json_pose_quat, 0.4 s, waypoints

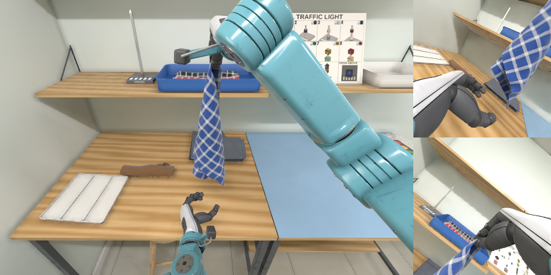R 597 -19 1337, 66 10 -75, 75 0 66, 0, tips 13 41 125, 20 49 125, 4 48 125. L 518 -3 920, 74 -60 -29, -63 -77 0, 50, tips 15 -14 124, 21 -79 126, 4 -79 125. Base. Head 0 34. Camera 140 0 1433, 83 0 -56, 0 -100 0
{"right": {"position": [0.597, -0.019, 1.337], "rotation": [0.216, 0.647, 0.674, 0.283], "gripper": 0.000, "thumb": [0.013, 0.041, 0.125], "index": [0.020, 0.049, 0.125], "middle": [0.004, 0.048, 0.125]}, "left": {"position": [0.518, -0.003, 0.920], "rotation": [0.199, 0.756, -0.270, 0.562], "gripper": 0.050, "thumb": [0.015, -0.014, 0.124], "index": [0.021, -0.079, 0.126], "middle": [0.004, -0.079, 0.125]}, "base": [0.000, 0.000, 0.000], "head": [0.001, 0.600]}

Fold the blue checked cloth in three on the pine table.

{"right": {"position": [0.597, -0.018, 1.337], "thumb": [0.016, 0.058, 0.119], "index": [0.020, 0.040, 0.121], "middle": [0.004, 0.044, 0.123]}, "left": {"position": [0.544, -0.019, 0.923], "rotation": [0.198, 0.756, -0.266, 0.564], "index": [0.021, -0.080, 0.126]}, "base": [0.001, 0.000, 0.000], "head": [0.003, 0.600]}
